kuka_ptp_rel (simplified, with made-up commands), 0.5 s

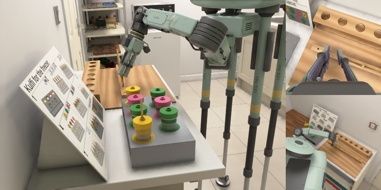R joints -33 113 65 130 87 92 92, 586 -231 971, 48 -11 -87, -22 -98 0, 22. Torso joints 577. Base. Camera 1230 656 1296, -60 -71 -37, -75 66 -4

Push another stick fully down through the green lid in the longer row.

PTP_REL {A1 -0.20, A2 -0.44, A3 0.66, A4 0.66, A5 0.90, A6 -0.68, A7 -0.49}
GRIP(0.0)
